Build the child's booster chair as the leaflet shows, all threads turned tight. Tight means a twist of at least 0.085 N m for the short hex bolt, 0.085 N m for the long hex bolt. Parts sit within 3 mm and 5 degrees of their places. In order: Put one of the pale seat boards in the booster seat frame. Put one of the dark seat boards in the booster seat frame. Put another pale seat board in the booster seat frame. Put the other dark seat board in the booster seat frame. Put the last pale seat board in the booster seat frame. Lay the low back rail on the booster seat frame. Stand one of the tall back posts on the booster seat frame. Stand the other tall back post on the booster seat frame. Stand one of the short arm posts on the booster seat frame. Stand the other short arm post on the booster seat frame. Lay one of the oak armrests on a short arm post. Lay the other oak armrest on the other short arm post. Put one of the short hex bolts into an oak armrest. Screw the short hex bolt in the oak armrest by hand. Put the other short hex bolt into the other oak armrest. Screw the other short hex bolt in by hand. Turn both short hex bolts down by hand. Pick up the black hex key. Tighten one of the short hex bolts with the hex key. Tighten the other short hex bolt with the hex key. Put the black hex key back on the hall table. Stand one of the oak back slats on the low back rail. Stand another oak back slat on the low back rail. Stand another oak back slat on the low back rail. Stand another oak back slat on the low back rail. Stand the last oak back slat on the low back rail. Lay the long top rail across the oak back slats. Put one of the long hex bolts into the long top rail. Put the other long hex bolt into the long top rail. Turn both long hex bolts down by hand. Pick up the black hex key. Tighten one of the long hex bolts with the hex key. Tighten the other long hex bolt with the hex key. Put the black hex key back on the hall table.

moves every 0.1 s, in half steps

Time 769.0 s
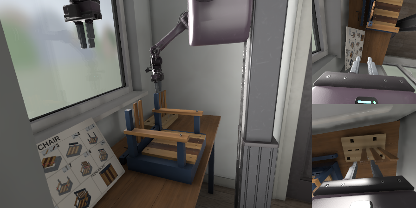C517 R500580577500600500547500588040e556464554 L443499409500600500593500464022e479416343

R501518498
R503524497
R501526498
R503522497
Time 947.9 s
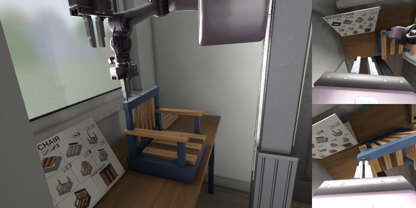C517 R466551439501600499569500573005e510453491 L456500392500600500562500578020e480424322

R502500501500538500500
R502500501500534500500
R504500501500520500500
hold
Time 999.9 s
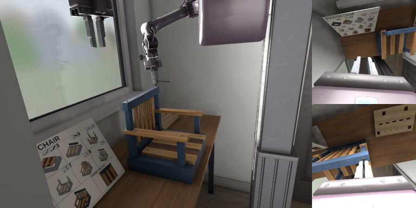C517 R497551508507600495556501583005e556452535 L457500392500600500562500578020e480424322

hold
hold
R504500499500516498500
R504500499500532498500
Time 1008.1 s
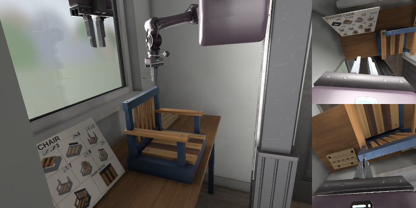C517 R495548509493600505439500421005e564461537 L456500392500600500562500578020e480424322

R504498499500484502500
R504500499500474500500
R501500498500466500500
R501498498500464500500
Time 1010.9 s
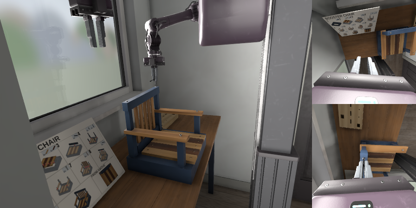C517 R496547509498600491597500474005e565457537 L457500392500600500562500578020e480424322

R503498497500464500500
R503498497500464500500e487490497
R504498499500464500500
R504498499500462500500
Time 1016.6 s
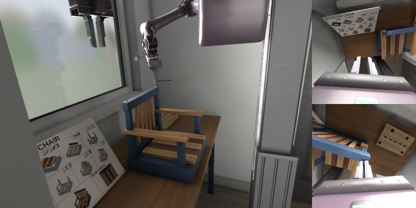C517 R498551509508600500505500600005e555451534 L456500392500600500562500578020e480424322

R501498498500536500500
R502498500500522500500
hold
hold
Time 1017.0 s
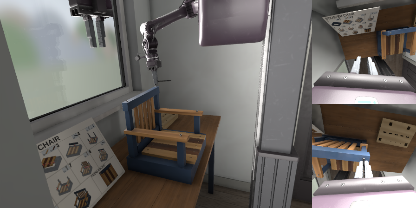C517 R498551508508600498521500598005e555452534 L457500392500600500562500578020e480424322

R504498499500516500500
R503498497500532500500
R501498498500536500500
R501498498500538500500
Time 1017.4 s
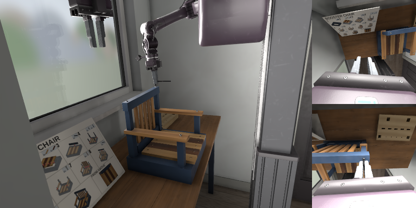C517 R497551508508600497539500592005e556453535 L456500392500600500562500578020e480424322

R501498498500538500500e498500500
R501498498502534500500
R502498500502520500500
R502498500500508502500
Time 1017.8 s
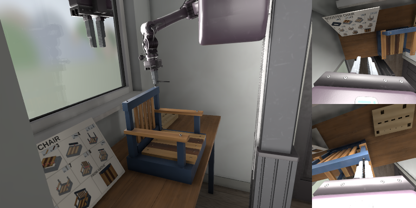C517 R497551508507600495559500581005e556453535 L457500392500600500562500578020e480424322

hold
hold
R502498500502502500510
R502498500502502500509
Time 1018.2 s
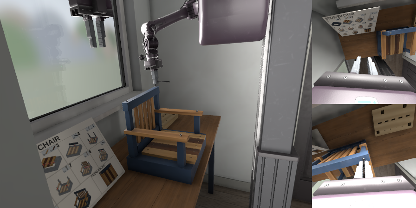C517 R497551508506600495559500580005e557454535 L457500392500600500562500578020e480424322

hold
hold
hold
hold
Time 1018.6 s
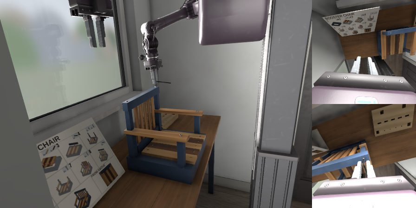C517 R497551508506600495560500580014e557453535 L456500392500600500562500578020e480424322

R504500499500502500500
R505500497500508502500
R507498496503514503500
R509498496505520503500
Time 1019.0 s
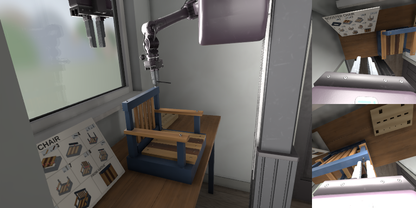C517 R498551508505600496564500576014e558454535 L456500392500600500562500578020e480424322

R511498493503526503500
R511500493503530505500
R511500493505528505500
R509500496505522503500
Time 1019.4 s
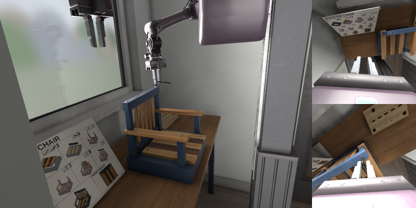C517 R500551507501600499579500561015e561455536 L457500392500600500562500578020e480424322

R507498494502516501500
R505498495500522500500
R504498493500532500500
R502498491500538500497
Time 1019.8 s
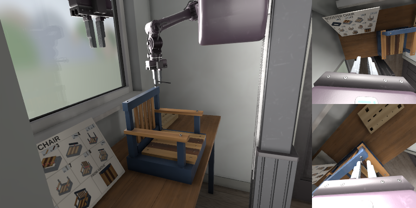C517 R500551506500600500589500546018e562456536 L456500393500600500562500578020e480424322

R500498492500540500500
R500498492500540500500e491500498
R498500490500540500500e487498497
R495500489500542500494
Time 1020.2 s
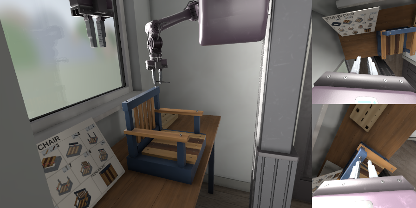C517 R500551506500600500598500522023e561456536 L457500393500600500562500578020e480424322

R495500489500544500500
R501498496500494500494
R501498496500480500494
hold
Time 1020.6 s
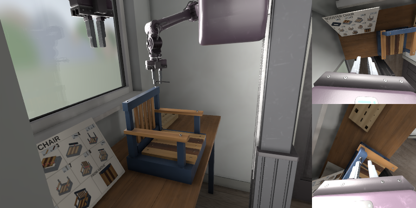C517 R499551506500600500598500521023e561456536 L456500393500600500562500578020e480424322

R504498491500506500494
R504498493500504500500
R504496493500506500500
R506494490500516500500
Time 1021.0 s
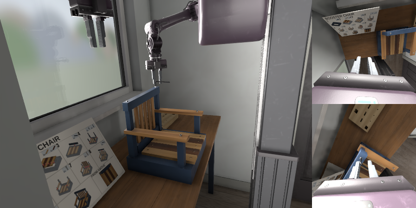C517 R499551506500600500598500520024e561456536 L457500393500600500562500578020e480424322

R509494487500528500500 L503498495
R507494486498536499500
R504494483498538499504
R504494483498530499504
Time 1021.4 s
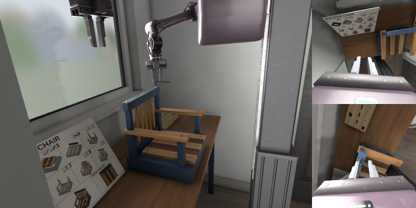C517 R499551506499600501600501497026e562457537 L457500393500600500562500578020e480424322

R503496481497520497500
R501496479498516499500
R499496480498516499500
R499496480496516499500
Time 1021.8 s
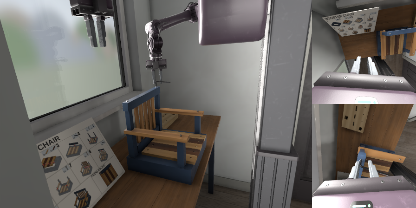C517 R500551506500600502599500486026e561457536 L457500393500600500562500578020e480424322

R497496478496518499500
R494496477496526499500e487498497
R494496475496536501500e486498495
R494496477496540501504
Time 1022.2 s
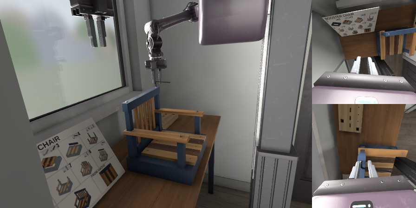C517 R499551506500600501596500471023e560457536 L457500393500600500562500578020e480424322

R493496479498538499504
R494496483498538499504
R494498485496538501505
R493498487496532501500e489492497
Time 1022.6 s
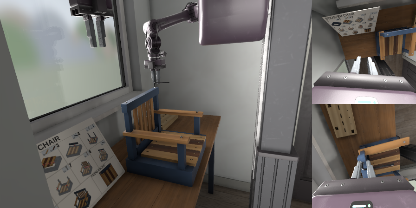C517 R498551504500600501583500444016e559458536 L457500393500600500562500578020e480424322

R495498487498516500500
hold
hold
R499498494500500500500
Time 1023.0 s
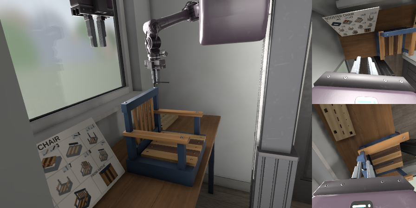C517 R498551505501600501576500436014e558457535 L457500393500600500562500578020e480424322

hold
hold
hold
hold
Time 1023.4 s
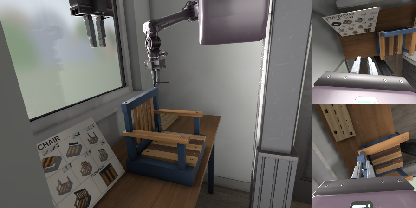C517 R498551505501600502576500435014e558457535 L457500393500600500562500578020e480424322

R485496491497516503500
R473498490497532505500
R472500488497536505500
R476500487497536505500
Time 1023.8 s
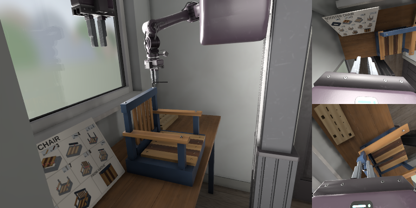C517 R496551505500600500563500422014e557458535 L457499393500600500562500578020e480424322

R483500490499538502500
R483500490499538502500
R481500490499538504500
R488500495500538502500e491492498
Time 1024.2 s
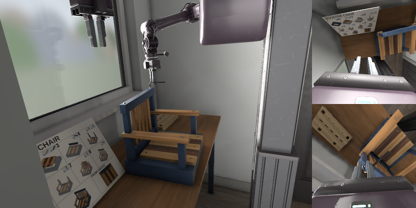C517 R494551505500600500542500409014e556459535 L457500393500600500562500578020e480424322

R493498498500538502500e488482495
R496498499499536502500
R496498499499532502500
R494498500500526502500
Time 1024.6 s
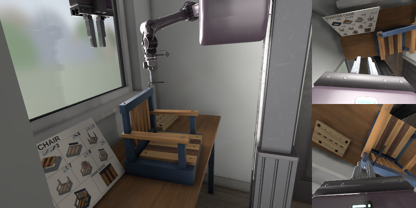C517 R493551505500600500516500401014e555457535 L457500392500600500562500578020e480424322

R496498499500524500500
R498498499498524500500
R498498500500524500500
R499498502500522500500
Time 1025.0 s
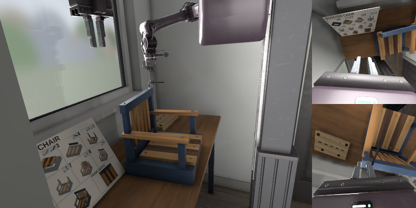C517 R492551506500600500494500400014e555458535 L457500392500600500562500578020e480424322

R500498502500522500500
R500498502500524502500
R502500501500524502500
R500500502500524500500e491496498
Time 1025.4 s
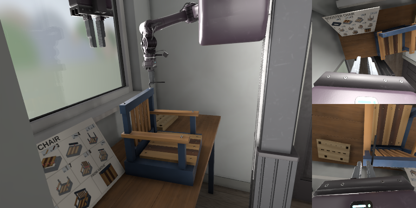C517 R492551506499600500477500403015e556459535 L457500392500600500562500578020e480424322

R499500502500522500500
R499498502500522500500
R499498502500524500500
R497498503500524502500
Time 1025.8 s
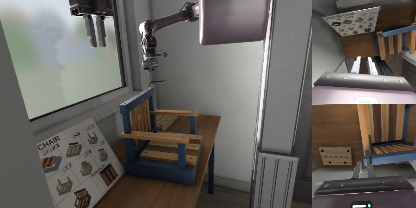C517 R492551507500600500462500408014e555458535 L457500392500600500562500578020e480424322

R500500502500524502500
R504500501500524500500
R504498501500522500500
R502498501500522500500
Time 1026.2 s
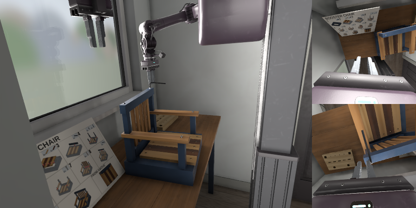C517 R491551507500600500444500417014e556459535 L457500392500600500562500578020e480424322

R502498501500524500500
R502498500500522500500
R502500500500512500500
R502500500
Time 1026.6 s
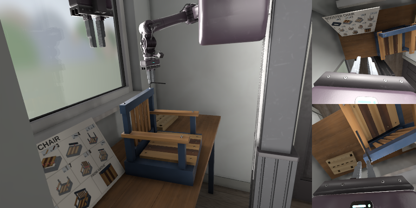C517 R491551508500600500432500426014e556460535 L456500392500600500562500578020e480424322

hold
hold
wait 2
R504502501
hold
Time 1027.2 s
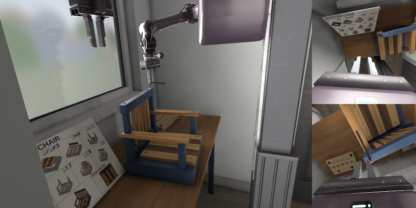C517 R491551508500600500432500426014e556460535 L457500392500600500562500578020e480424322

hold
hold
R504498507500510500500
R503498514500518500500
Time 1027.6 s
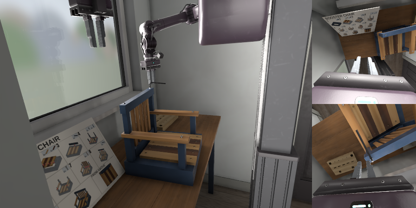C517 R492551509500600500429500430014e557460535 L457500392500600500562500578020e480424322

R503500512500514500500
R503500503
hold
hold
R503498497500486502504
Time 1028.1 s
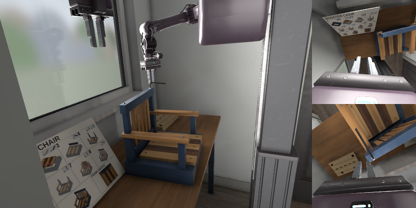C517 R492551510500600500426500433014e557460535 L457500392500600500562500578020e480424322

R505498497500472502500
R505500497500468500500e493492498
R505500497500468500500
R507498496500468500500
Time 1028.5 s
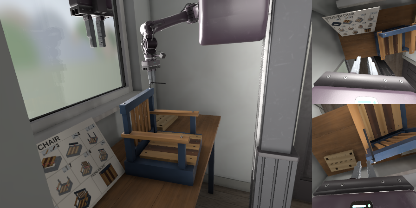C517 R492551509499600500443500418018e558459535 L457500392500600500562500578020e480424322

R510498498500468500500
R513498495500468500500
R513498495500470500500
R510498498502482500500
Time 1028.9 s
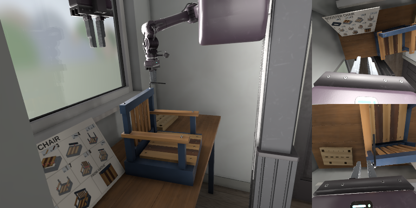C517 R494551509500600500462500407018e559459536 L456500392500600500562500578020e480424322

hold
hold
R502500500500500500500
hold
R502500500500500500482
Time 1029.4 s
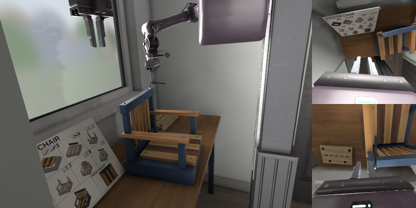C517 R495551509500600501467501405018e559459536 L456500392500600500562500578020e480424322

hold
R503498497
hold
hold
hold
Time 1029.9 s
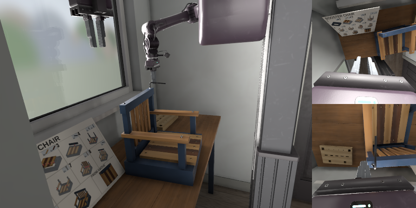C517 R495551509500600501467501405000e559459536 L457500392500600500562500578020e480424322

R502498500500500502500
R502496500502496508500
R504494499503494512500
R504492499502502508500
